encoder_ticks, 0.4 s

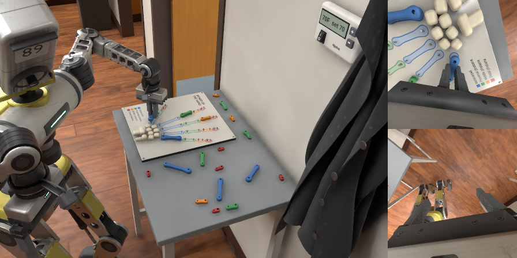R joints 6 113 28 127 -51 101 -135, 265 -305 295, 0 0 -100, 0 -100 0, 110. L joints 101 116 -112 133 -102 84 -80, 218 425 43, 0 0 -100, -99 14 0, 11. Torso joints 410. Base. Camera 644 -665 910, -18 76 -63, 97 24 1
2111,3329,2367,3491,1466,3192,516,110,3196,3368,769,3561,887,3003,1143,11,410,0,0,2048

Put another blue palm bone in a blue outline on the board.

2111,3329,2367,3491,1465,3192,516,110,3192,3365,762,3557,881,2993,1145,0,410,0,0,2048
